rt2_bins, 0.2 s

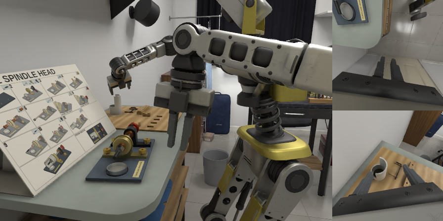R 515 -493 1009, 3 -76 -65, -93 -26 25, 83. L 353 320 1030, 15 0 -99, -87 48 -13, 17. Base. Camera 434 789 1229, -12 -96 -26, -99 13 -2

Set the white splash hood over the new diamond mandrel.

0 146 124 127 108 91 95 62 128 128 128 128 128 128 215 128 128 128
